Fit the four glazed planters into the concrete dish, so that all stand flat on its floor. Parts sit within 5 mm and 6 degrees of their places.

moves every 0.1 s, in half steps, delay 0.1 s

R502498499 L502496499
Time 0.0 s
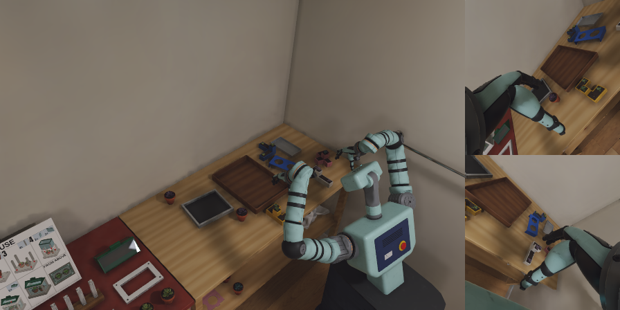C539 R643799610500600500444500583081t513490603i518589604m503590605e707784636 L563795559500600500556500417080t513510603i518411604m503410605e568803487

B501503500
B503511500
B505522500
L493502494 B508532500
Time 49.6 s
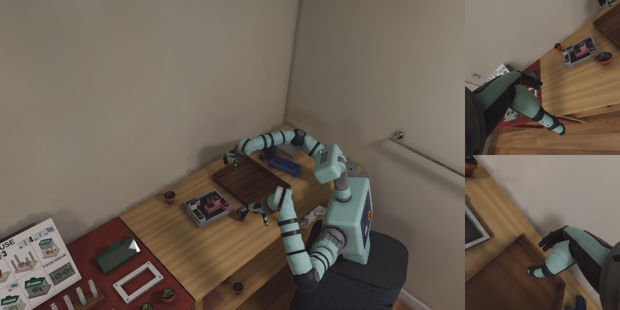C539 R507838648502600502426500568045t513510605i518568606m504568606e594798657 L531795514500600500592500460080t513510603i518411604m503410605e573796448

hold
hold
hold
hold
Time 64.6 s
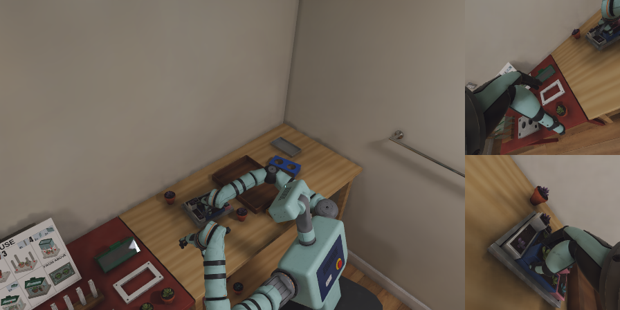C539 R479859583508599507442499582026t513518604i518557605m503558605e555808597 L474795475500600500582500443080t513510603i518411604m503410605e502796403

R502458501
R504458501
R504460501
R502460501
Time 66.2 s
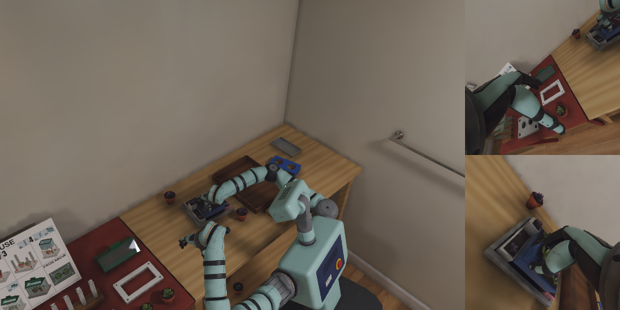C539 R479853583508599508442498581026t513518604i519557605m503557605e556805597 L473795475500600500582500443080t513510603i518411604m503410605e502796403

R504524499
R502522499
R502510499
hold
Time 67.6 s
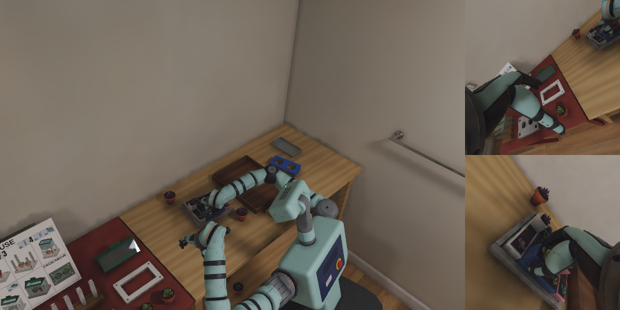C539 R479859583508599508442498581038t513513605i519563606m503563605e555809597 L474795475500600500582500443080t513510603i518411604m503410605e502796403

hold
hold
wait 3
R504470499
R508440500500498500500t500498500i500502500m500502500
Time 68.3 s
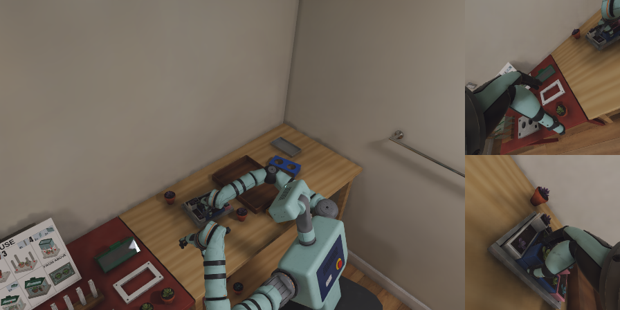C539 R479859583508599508442498581044t513511604i518567606m504567605e555809597 L474795475500600500582500443080t513510603i518411604m503410605e502796403

R518420501498490499500t500495500i500505500m500505500
R535412502498482499500
R551430502496474499500
R563456504494468498500
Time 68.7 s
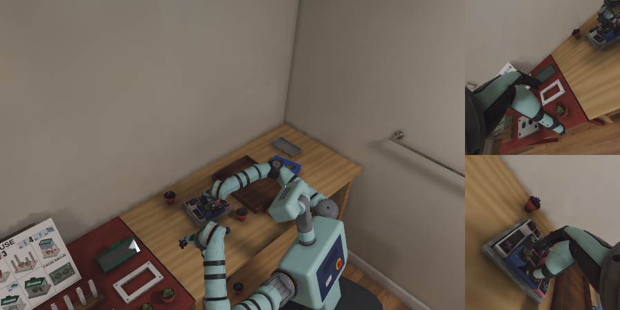C539 R482843583507599508436498577051t513507605i518571606m504571605e560800600 L473795475500600500582500443080t513510603i518411604m503410605e502796403

R569478506494464498500
R569492506496464499500
R568498503496464499500
R568498503495462496500
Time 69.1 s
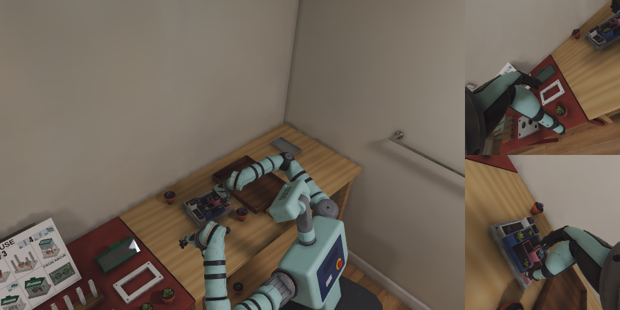C539 R497838584505600507418500557053t513506604i518572606m504572605e575800612 L474795475500600500582500443080t513510603i518411604m503410605e502796403

R570498504495462496500
R570498504496464499500
R570498504496464499500
R569498506494462498500
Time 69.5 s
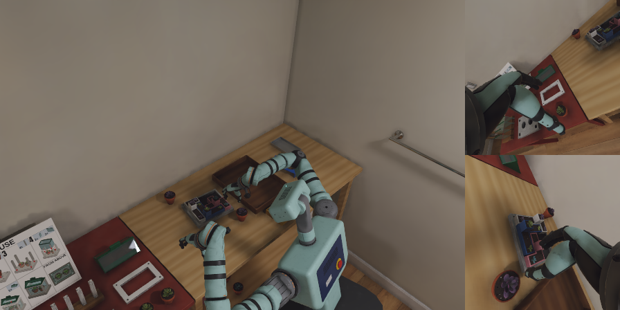C539 R511838585504600506405502532053t513506604i518572606m504572605e591804621 L474795475500600500582500443080t513510603i518411604m503410605e502796403

R567498505494462498500
R568498503496464499500
R570498504496464499500
R570498504496462499500
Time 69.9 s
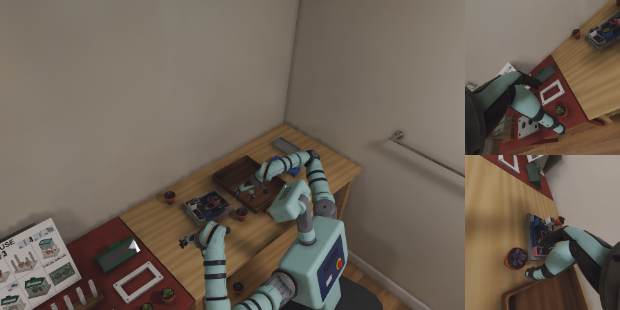C539 R526838585502600504400502503053t513506604i518572606m504572605e609807625 L474795475500600500582500443080t513510603i518411604m503410605e502796403

R568498503496462499500
R568498503496462499500
R568498503496462499500
R568498503497464497500
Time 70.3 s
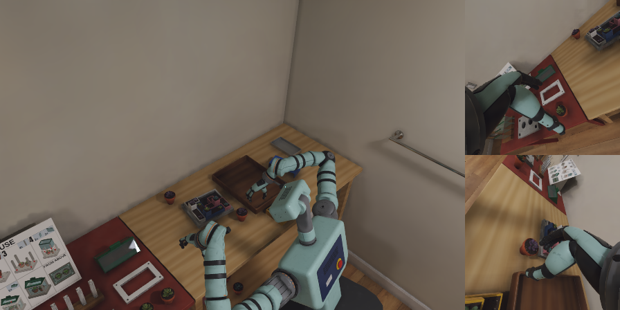C539 R539838586501600503402502478053t513506604i518572606m504572605e628807624 L474795475500600500582500443080t513510603i518411604m503410605e502796403

R567498505496464499500
R568500503496462499500
R566502503496464499500
R560508503498468501500
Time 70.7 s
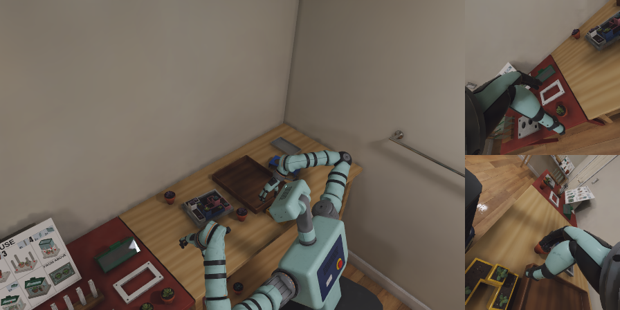C539 R556838587501600501414501448053t513506604i518572606m504572605e645801616 L474795475500600500582500443080t513510603i518411604m503410605e502796403

R545516503498476499500
R530522503498484499500
R516514501498490499500
R506502500
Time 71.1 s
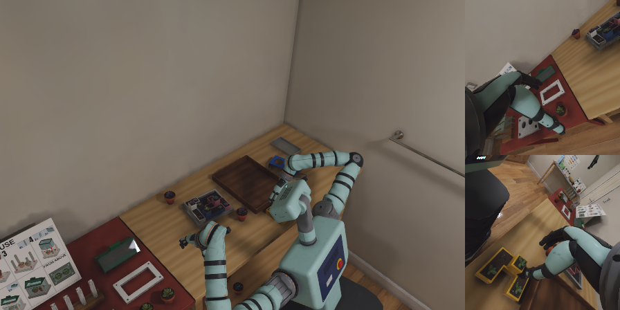C539 R565842587499600500426499433053t513506604i518572606m504572605e654796609 L474795475500600500582500443080t513510603i518411604m503410605e502796403

hold
R502498499
R502502499t500504500i500499500m500497500
R502522499i500497500m500496500
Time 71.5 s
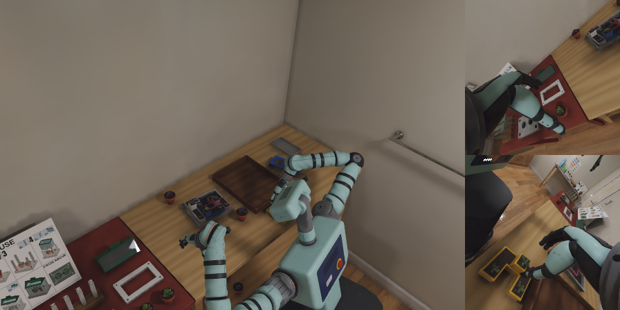C539 R566842587500600499427499432053t513506604i518572606m504572605e654796609 L474795475500600500582500443080t513510603i518411604m503410605e502796403

R501544498502502499500m500497500
R501558498i500500499m500499500
R503560497t500507500i500497500m500498500
R502552499t499504500i500496500m500495500
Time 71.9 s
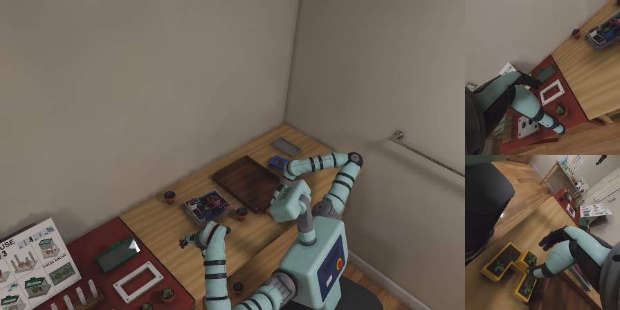C539 R566852587501600500426501432047t513510604i518570606m504569605e653797610 L474795475500600500582500443080t513510603i518411604m503410605e502796403

R502540499t499504500i500495500m500495500
R502520499t500504500i500495500m500495500
R502504499i500495500m500495500
Rt500504500i500495500m500495500
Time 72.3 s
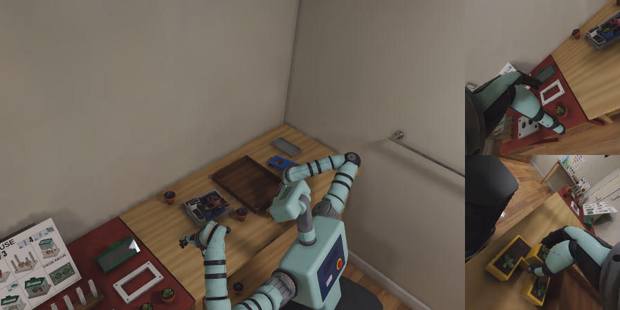C539 R566861587501600500426501432037t513515605i518565605m504564605e652799612 L474795475500600500582500443080t513510603i518411604m503410605e502796403

Rt500504500i500495500m500495500
Rt500504500i500494500m500500499
Rt500501500i500498500m500498500
Rt500508498i500495498m500496498
Rt501515496i499490497m500493498
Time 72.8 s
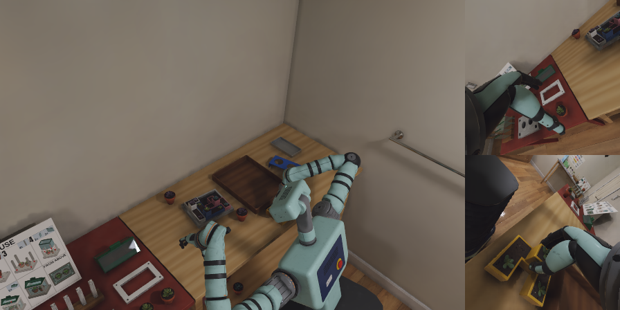C539 R566861587501600500426501432029t513518605i518560606m504560606e652799612 L474795475500600500582500443080t513510603i518411604m503410605e502796403

Rt501519495i499488497m500493498
R502494499
R502478499i500488497m500492498
R502460501
R501446498t502519495
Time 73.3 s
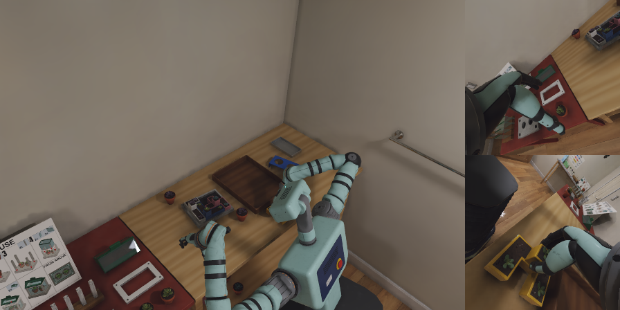C539 R566858587501600500426501433027t513519604i518559605m503559605e652798611 L474795475500600500582500443080t513510603i518411604m503410605e502796403

R501440498
R502446501
R502462499
R502478499
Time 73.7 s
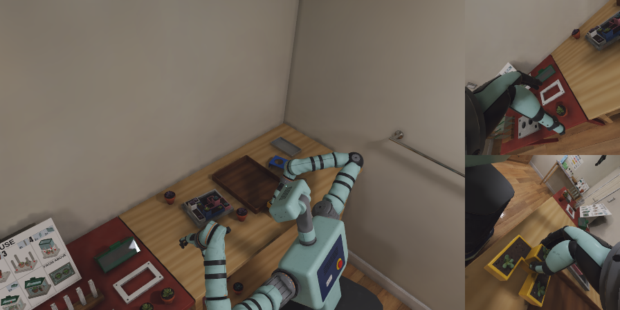C539 R566847587500600501426501433027t513519605i518559605m503559605e654796609 L474795475500600500582500443080t513510603i518411604m503410605e502796403

hold
hold
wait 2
R501496498
R499498498
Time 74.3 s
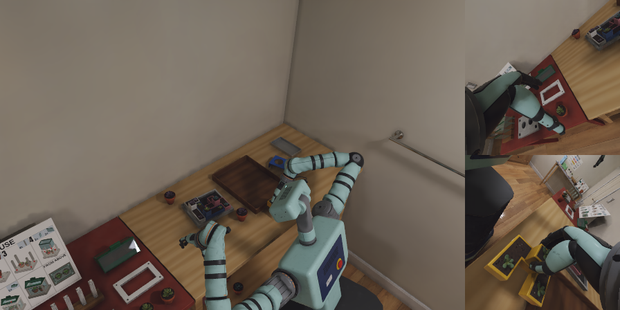C539 R566846587500600500426501433027t513519605i518559605m503559605e654796609 L474795475500600500582500443080t513510603i518411604m503410605e502796403

hold
hold
hold
R500470500500502500500
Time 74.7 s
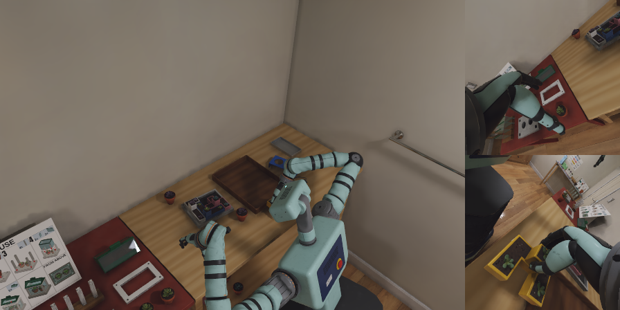C539 R566846587501600500426501433027t513519605i518559605m503559605e653796609 L474795475500600500582500443080t513510603i518411604m503410605e502796403

R491446502500506500500
R471442508500516500500
R452448515500526500500
R442466521500534500500
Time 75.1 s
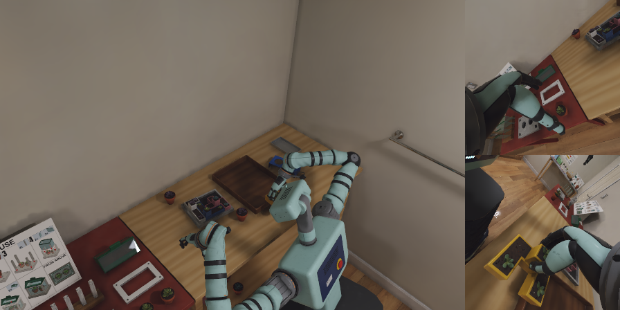C539 R561836588501600500420501439027t513519605i518559605m503559605e651798612 L474795475500600500582500443080t513510603i518411604m503410605e502796403

R438484521502536501500
R438492519502536501500e438526534
R438494519501536502500
R437494517501536502500
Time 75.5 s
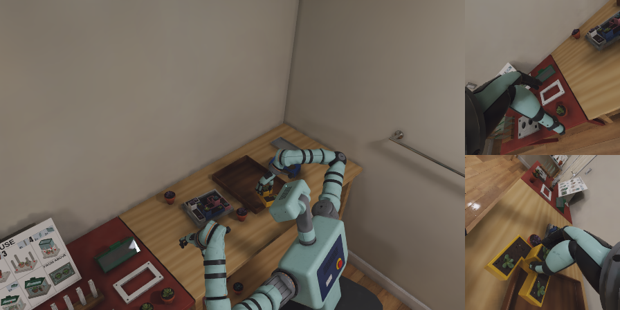C539 R547833594502600500407501463027t513519605i518559605m503559605e638805620 L474795475500600500582500443080t513510603i518411604m503410605e502796403

R436498519502536501500
R438498521502536501500
R438496519502536501500
R438496519502536501500
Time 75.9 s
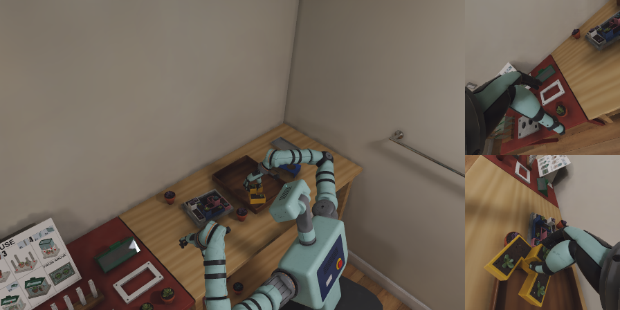C539 R534833598502600499401502487027t513519605i518559605m503559605e623808625 L474795475500600500582500443080t513510603i518411604m503410605e502796403

R438496519503536503500
R438496519503536503500
R438496519502536501500
R438496521502536501500
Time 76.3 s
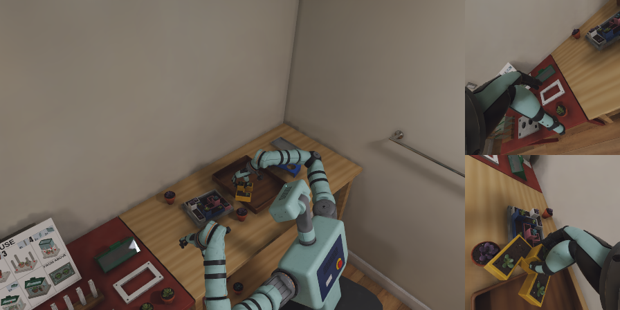C539 R518833603502600499402502518027t513519605i518559605m503559605e609809625 L474795475500600500582500443080t513510603i518411604m503410605e502796403

R438496521504536501500
R438496521504536501500t500519494m500493498
R438496519504536501500
R438496519504536501500
